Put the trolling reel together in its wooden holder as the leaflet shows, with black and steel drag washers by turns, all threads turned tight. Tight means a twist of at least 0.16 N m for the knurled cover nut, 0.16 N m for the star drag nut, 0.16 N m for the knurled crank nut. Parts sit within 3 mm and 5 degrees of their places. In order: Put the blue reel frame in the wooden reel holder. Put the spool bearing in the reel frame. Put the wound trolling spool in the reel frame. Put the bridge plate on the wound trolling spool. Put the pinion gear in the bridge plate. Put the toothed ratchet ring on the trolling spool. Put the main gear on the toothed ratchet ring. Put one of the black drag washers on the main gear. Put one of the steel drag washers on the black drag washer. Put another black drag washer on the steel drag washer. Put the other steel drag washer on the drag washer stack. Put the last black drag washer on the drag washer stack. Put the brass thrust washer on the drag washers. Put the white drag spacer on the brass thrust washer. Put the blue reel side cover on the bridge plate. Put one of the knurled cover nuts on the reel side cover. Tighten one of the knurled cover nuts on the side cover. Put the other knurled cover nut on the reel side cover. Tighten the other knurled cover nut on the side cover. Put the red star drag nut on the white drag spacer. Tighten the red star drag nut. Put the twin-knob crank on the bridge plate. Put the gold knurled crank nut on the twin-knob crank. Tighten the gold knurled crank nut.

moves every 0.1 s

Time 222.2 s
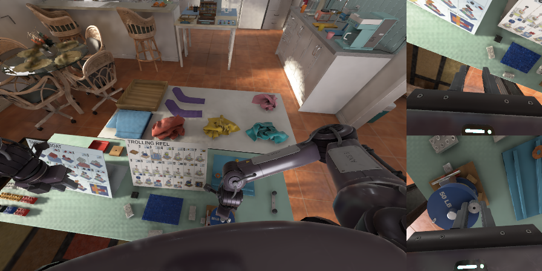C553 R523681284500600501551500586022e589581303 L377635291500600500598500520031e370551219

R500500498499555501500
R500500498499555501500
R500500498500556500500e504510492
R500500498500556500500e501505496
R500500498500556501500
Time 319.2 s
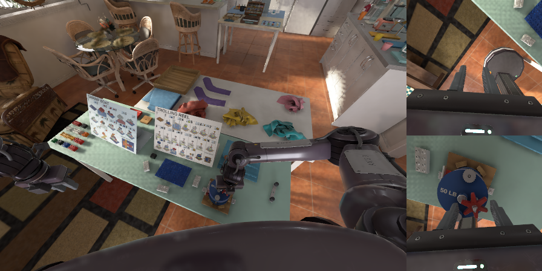C553 R527677303500600500599500513061e596578300 L377635291500600500598500520031e370551220

R502499499500443500500
R501500499500443500500
R500500499500443500500e494488509
R501499499500442500500
R501499499500442500500
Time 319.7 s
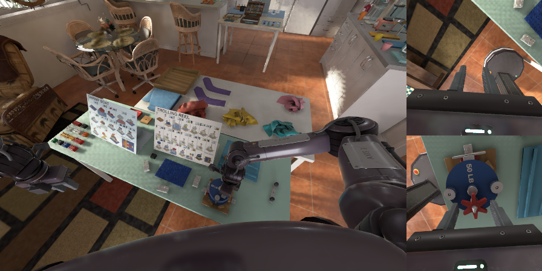C553 R527677303500600500534500594061e593573304 L377636291500600500598500520031e369551220

R501500499500443500500
R501500499500443500500
R501499499500446500481
R502499499500467500500
R501499499500489500500
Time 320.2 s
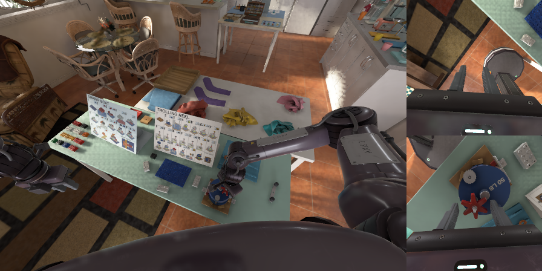C553 R528677303500600500445500583055e591568307 L377636291500600500598500520031e370551220

R501500499
hold
hold
R501500499500500500494
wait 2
R501500499500524501500
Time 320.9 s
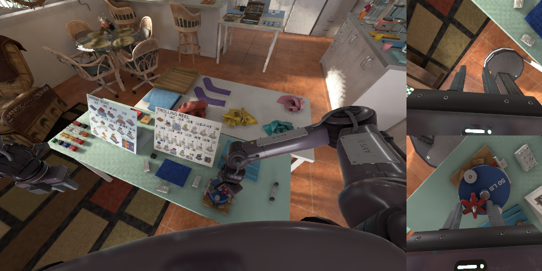C553 R528677303500600500447500585046e590568307 L377636291500600500598500520031e370551220

R501500499500548501500e504508495
R501500499500557500500
R501500499500558500500
R501500499500558501500
R501500499500557501500
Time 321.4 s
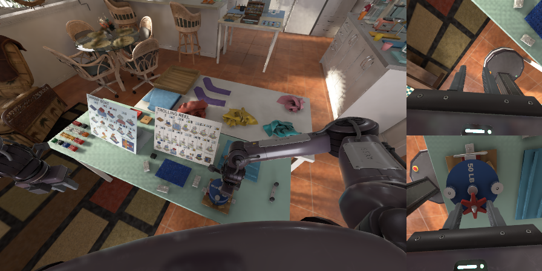C553 R528677303500600500550500587046e594573303 L377636291500600500598500519031e370551220

R501500499500557500500
R501500499500557500500e502508495
R501500499500558501500
R501500499500558500500
R501500499500557500500
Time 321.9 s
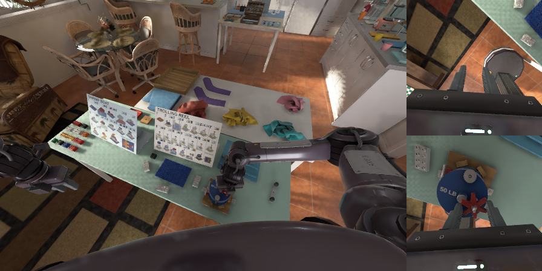C553 R528678303500600500600500496046e596579299 L377636291500600500598500520031e370551220

R501500499501557501500
R501500499500558500500e501508495
R501500499500558500500
R501500499500557500500
R501500499500557500500
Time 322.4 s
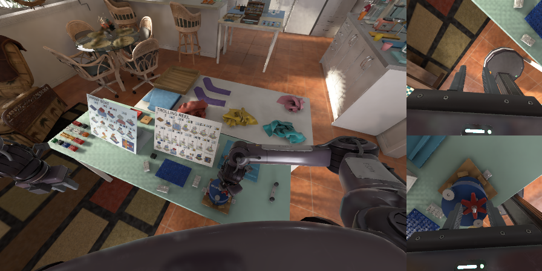C553 R528678303500600500543500410046e597584296 L377636291500600500598500520031e370551220

R500500498500558500500
R500500499500558500500e500507496
R500500499500557500500
R501500498500557500500
R501500498501558500500
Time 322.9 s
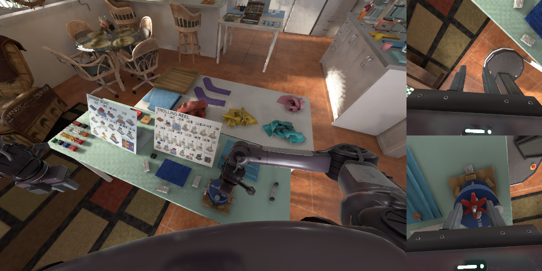C553 R528677303500600500440500420046e598588292 L377636291500600500598500519031e369551220

R501500499500558500500e500506495
R501500499500557500500e499499502
R501500498501553500515
R501500499500533500500
R501500499500512500500
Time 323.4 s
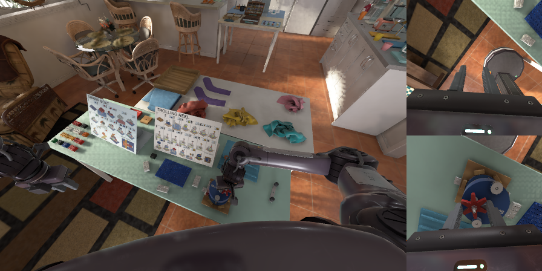C553 R528678303500600500400500492046e598590290 L377636291500600500598500520031e369551220

hold
hold
hold
R501500499500496500500
R501499499500475500500e499494506
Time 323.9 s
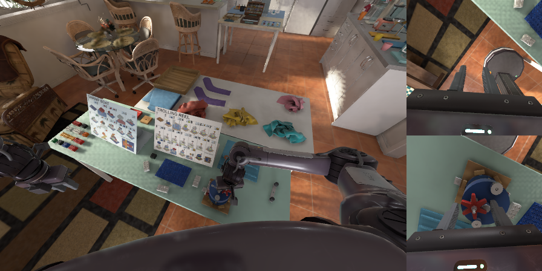C553 R528678303500600500401500485061e598590290 L377636291500600500598500520031e369551220

R501499499500454500500
R501499500500445500500
R501500499500443500500
R501499499500442500500
R501499499500442500500e498490509
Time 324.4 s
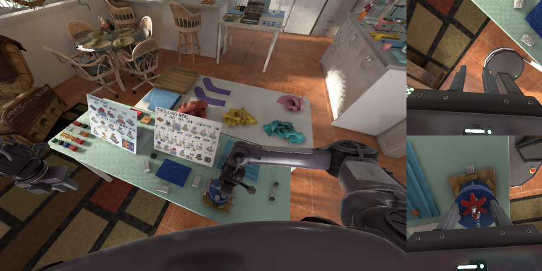C553 R528677303500600500464500407061e598586294 L377636291500600500598500520031e369551220

R501500499500442500500
R501500499500443500500
R501499499500443500500
R501499499500442500500e497490508
R501500499500443500500
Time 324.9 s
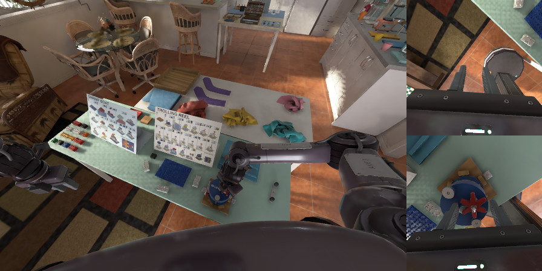C553 R527678303500600500566500425061e597581298 L377636291500600500598500520031e369551220

R501500500500443500500
R502500499500443500500
R501499499500442500500e496489509
R501499499500442500500
R501499500500443500500
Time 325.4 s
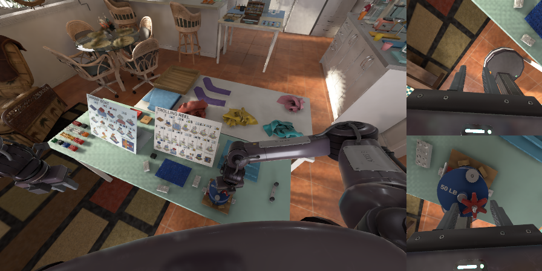C553 R528677303500600500597500524061e595576302 L377636291500600500598500520031e369551220

R501500499500443500500
R501500499500443501500e494488508
R501499499500443500500
R501499500500442500500
R501500500500442500500
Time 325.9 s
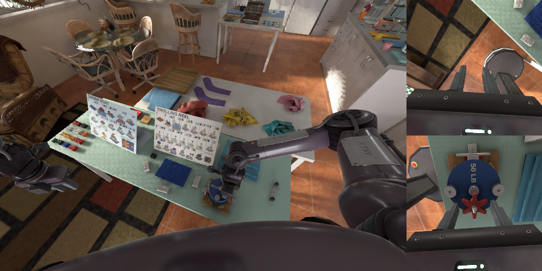C553 R527677303500600500524500597061e592570306 L377635291500600500598500520031e370551220

R502500499500443500500
R501499498500443500500e491487508
R501499499500446500481
R501499500500467500500
R501500499500489500500
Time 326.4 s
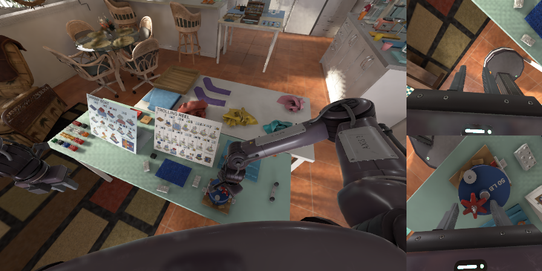C553 R528677303500600500445500583061e588564309 L377635291500600500598500520031e370551220

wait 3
R501499499
hold
R501499499500500500494
hold
hold
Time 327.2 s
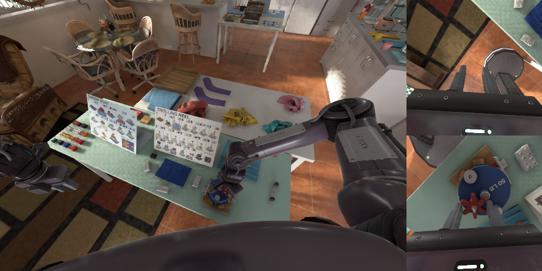C553 R528677303500600500443500582046e588564309 L377635291500600500598500520031e370551220

R501499499500524500500
R501499499500548500500
R501499499500557501500
R501499499500557501500e507510493
R501499499500558501500
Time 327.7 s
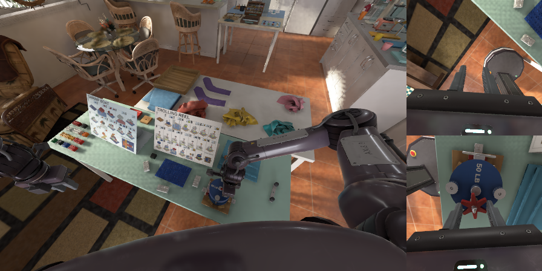C553 R528678303500600500529500596046e591569306 L377636291500600500598500520031e370551219

R501499499500558501500
R501499499500557501500
R501499499500557500500
R501499499500558500500e503509495
R501499499500558501500
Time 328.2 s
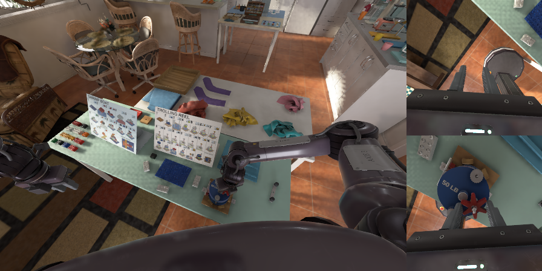C553 R528678303500600500598500518046e594575302 L377636291500600500598500519031e369551220

R501499499500557500500
R501499499500557500500
R501500499500558501500e502508494
R501499499500558500500
R501499499500557500500
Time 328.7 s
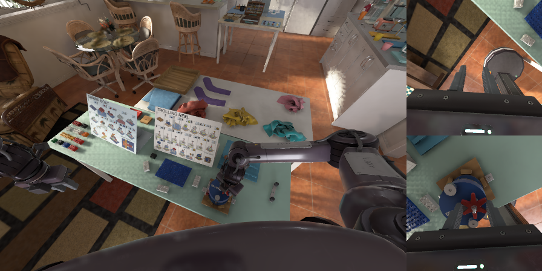C553 R528678303500600500569500428046e596580298 L377635291500600500598500520031e369551220

R501499499501557500500
R501499499501558500500
R501499499500558500500e501507495
R501499499500557500500
R501499499501557500500
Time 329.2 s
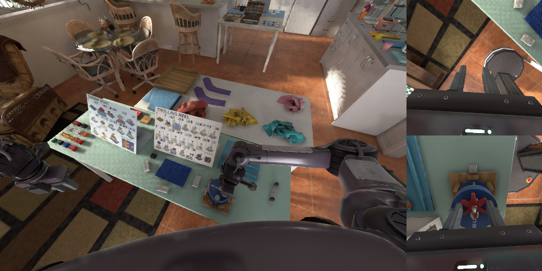C553 R528678303500600500458500409046e598585294 L377635291500600500598500520031e369551220

R501499499501558500500
R501500499500558500500e500506495
R501500499501557500500
R501500498501553500515
R501499499500534500500
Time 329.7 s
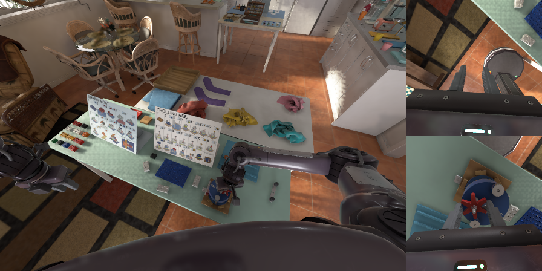C553 R528678303500600500401500488045e598590290 L377636291500600500598500520031e369551220

R501499499500512500500
hold
hold
R501500499
R501500499500496500500
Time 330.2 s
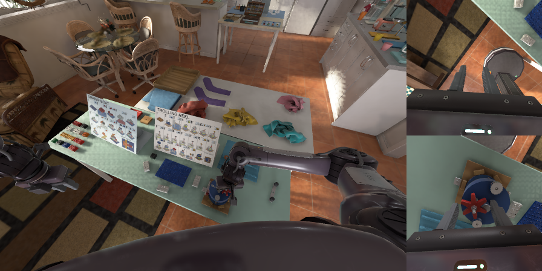C553 R528678303500600500400500492061e598590290 L377636291500600500598500519031e369551220

R501500499500475500500
R501500499500453500500
R501499499500444500500e498491509
R501499499500442500500
R501500499500441500500
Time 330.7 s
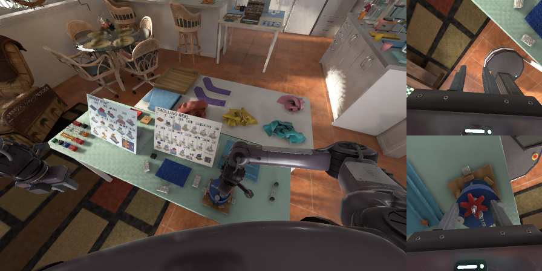C553 R528678303500600500445500416061e598587293 L377636291500600500598500520031e369551220

R501500499500441500500
R501499499500442500500e497490509
R501499499500442500500
R501499500500442500500
R501500499500442500500
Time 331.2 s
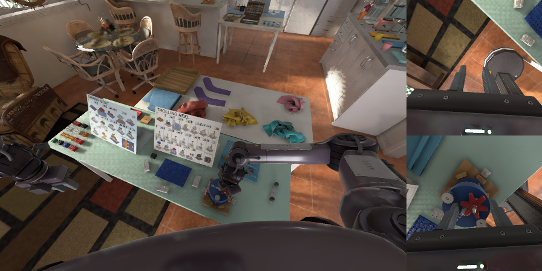C553 R528678303500600500550500414061e597582297 L377636291500600500598500520031e370551220

R501500499500442500500e497490508
R501499499500441500500
R501499499500441500500
R501500499500442500500
R501500499500442500500e496489509
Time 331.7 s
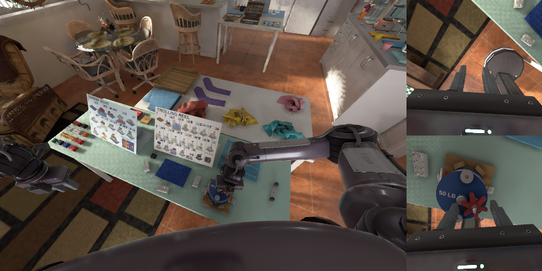C553 R528678303500600500600500496061e595577301 L377636291500600500598500520031e370551220

R501499499500442501500
R502499500500442500500
R502500500500442500500
R501500499500441500500e492487509
R501499499500442500500
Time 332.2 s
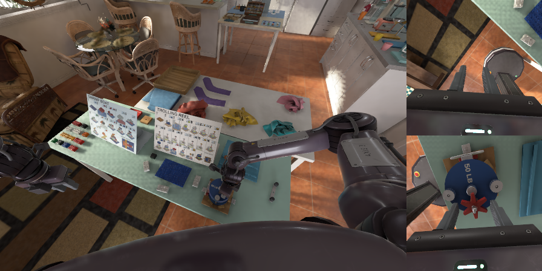C553 R527678303500600500538500592061e592571305 L377636291500600500598500520031e369551220

R501499499500442500500
R501500499500442500500
R501499499500441500500
R501499499500442500500e488486509
R501500499500442500500
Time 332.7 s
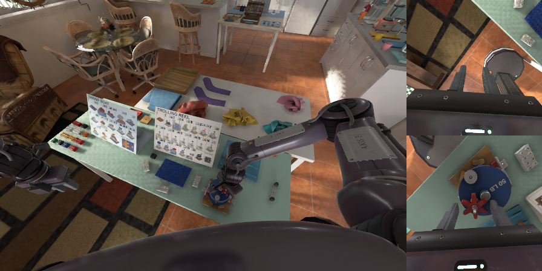C553 R527678303500600500435500576061e587564309 L377636291500600500598500519031e369551220

R501500500500446500485
R501499499500466500500
R501499499500488500500
hold
hold
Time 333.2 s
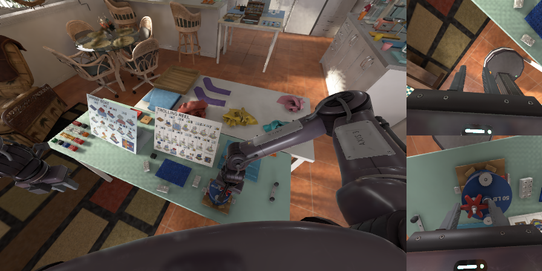C553 R527678303500600500410500543053e585560311 L377636291500600500598500520031e370551220

hold
hold
hold
R501500500500523500490
R501500500500546500500
R501500499500554501500
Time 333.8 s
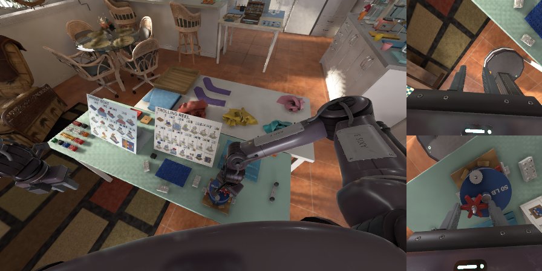C553 R527678303500600500437500578053e587563310 L377636291500600500598500520031e370551220

R502500499500554501500
R502500499500554500500e506511494
R502500499500555500500
R502500499500555500500
R502500499500554500500
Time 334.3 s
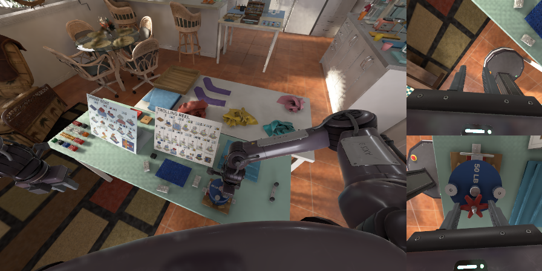C553 R528678303500600500524500597053e592570306 L377636291500600500598500519031e370551220

R501500499500554500500
R501500498500555500500e503509495
R501500498500555500500
R501500498500554500500
R501500498500554500500
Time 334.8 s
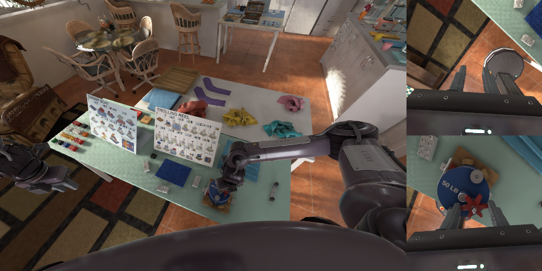C553 R528678303500600500598500519053e594575302 L377636291500600500598500520031e370551219

R501500498500554500500
R501500498500555500500
R501500498500555500500e501507496
R500500498500554500500
R500500498500554500500
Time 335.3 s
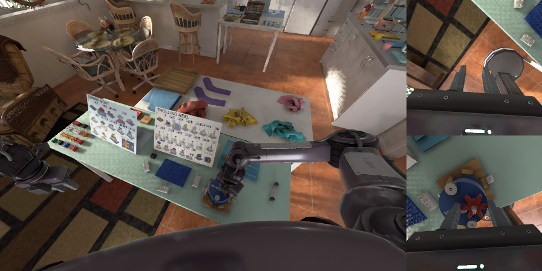C553 R528678303500600500566500425053e596580298 L377636291500600500598500520031e369551219

R500500498500554501500
R500500498500554501500
R500500498500555500500e500507496
R500500498500555500500
R500500499500554501500
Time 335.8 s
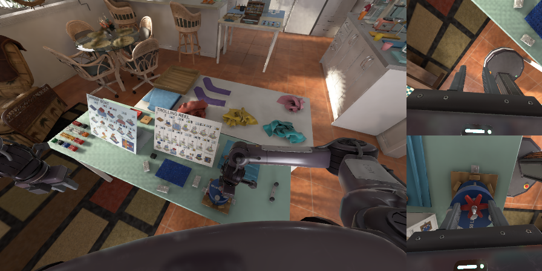C553 R528678303500600500469500405053e597585295 L377636291500600500598500520031e369551220

R500500499500554501500
R500500499500555500500
R500500499500551500500
R500500499501532500500e499503499
hold
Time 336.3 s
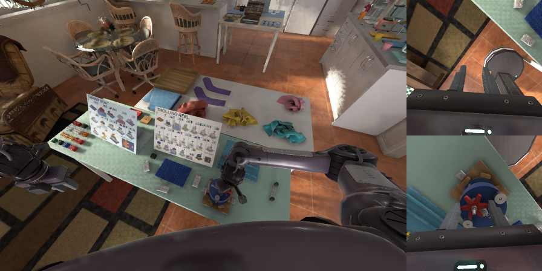C553 R528678303500600500411500454053e598589292 L377636291500600500598500520031e369551220

R500500499500503501500
hold
hold
R500500499500513500500
R500500499500523500500
R501500499500517501500
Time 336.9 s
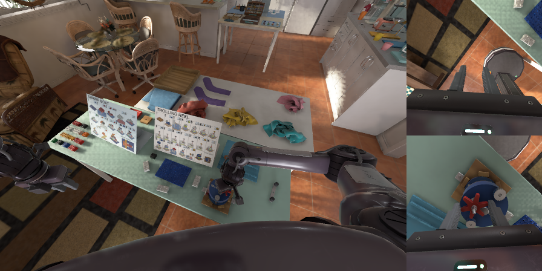C553 R527678303501600500405501470053e598589291 L377636291500600500598500520031e369551220

hold
hold
hold
R501499499500500500510
hold
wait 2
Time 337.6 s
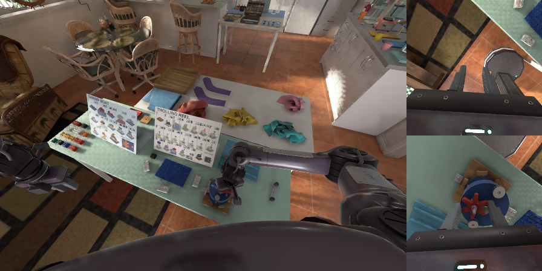C553 R528678303500600500403500475054e598589291 L377636291500600500598500520031e369551220

hold
R501500499
R501498499
R501485499e500492506
R503472500500499500469e502481512
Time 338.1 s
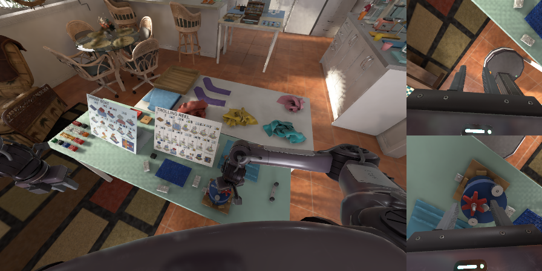C553 R527674303500600501403500475061e598588292 L377636291500600500598500520031e369551220

R511469500500495500500e509474510
R522473501500493500500e518475500
R538485503499503500500
R552498504499515500500
R560509505500521500500
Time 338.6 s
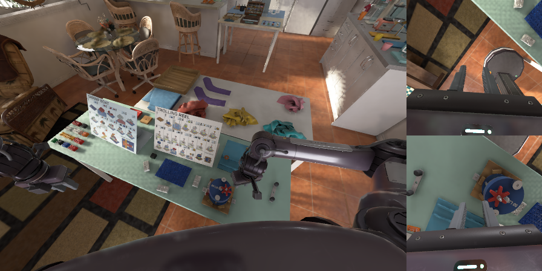C553 R546665305500600500401500483030e611575287 L377635291500600500598500520031e370551220

R562516505500523500500
R561519505500523500500
R560521506500522500500
R559524506501521500500
R558526505501519500500
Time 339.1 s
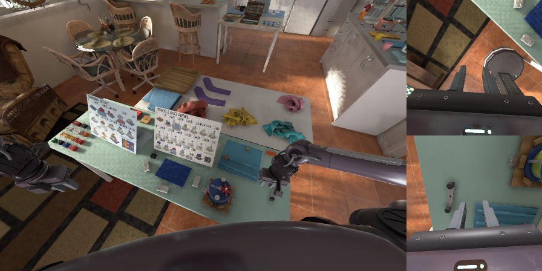C553 R579677309500600500403500525030e624565269 L377635291500600500598500520031e369551220

R556530504500517500500
R551534504500515501500
R538538503501514500500
R524537502501512500500e492516511
R511527500500507500500
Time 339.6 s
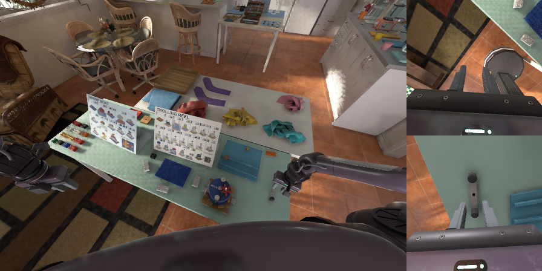C553 R599697311500600500413500549030e623569269 L377635291500600500598500520031e369551220

R503513500
R499505498
hold
hold
hold
hold
